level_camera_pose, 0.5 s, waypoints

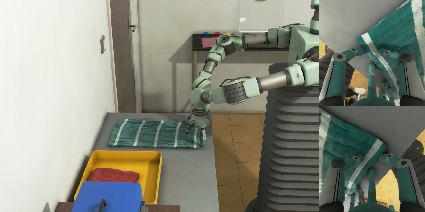R 191 1075 1907, -1 100 1, 99 1 -15, 43, tips 0 -29 146, 26 15 146, -25 15 147. L 168 1076 1757, -1 100 0, -99 -1 15, 42, tips 0 28 146, 26 -15 146, -26 -15 147. Base. Camera 1891, -1 45 89, 100 2 0
R548769727499600501599501485043t500500500i500500500m500500500 L542769689499600500401499515042t500500500i500500500m500500500 B500500500

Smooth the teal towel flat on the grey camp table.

R548770727500600501599500485026t500508500i492496500m509495500 L542770689500600500401500515026t500492500i493503500m508505500
